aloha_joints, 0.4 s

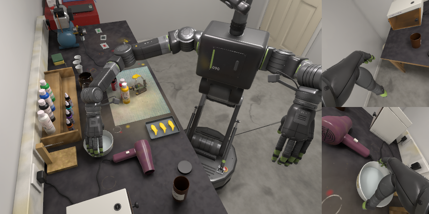R joints 68 57 -66 68 98 -51 -33, 594 -393 28, 6 4 -100, 84 54 7, 96, tips 16 -22 117, 22 116 118, 4 116 120, -13 117 116, -28 106 101. L joints 111 58 -78 107 79 -89 49, 488 260 299, 0 0 -100, -100 0 0, 96, tips 15 12 123, 21 -106 124, 4 -106 125, -13 -107 122, -28 -104 102. Torso joints 282. Camera 998 96 856, -63 -30 -72, -44 90 1
[1.936, 1.006, -1.368, 1.870, 1.381, -1.549, 0.849, 1.00, 0.015, 0.012, 0.123, 0.021, -0.106, 0.124, 0.004, -0.106, 0.125, -0.013, -0.107, 0.122, -0.028, -0.104, 0.102, 1.181, 1.002, -1.153, 1.179, 1.705, -0.889, -0.574, 1.00, 0.016, -0.022, 0.117, 0.022, 0.116, 0.118, 0.004, 0.116, 0.120, -0.013, 0.117, 0.116, -0.028, 0.106, 0.101, 0.282]

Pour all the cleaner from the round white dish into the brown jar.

[1.936, 1.005, -1.368, 1.869, 1.381, -1.549, 0.848, 1.00, 0.015, 0.012, 0.123, 0.021, -0.106, 0.124, 0.004, -0.106, 0.125, -0.013, -0.107, 0.122, -0.028, -0.104, 0.102, 1.181, 1.000, -1.156, 1.177, 1.701, -0.891, -0.571, 1.00, 0.013, -0.008, 0.122, 0.020, 0.098, 0.124, 0.005, 0.105, 0.122, -0.012, 0.111, 0.119, -0.028, 0.106, 0.102, 0.282]
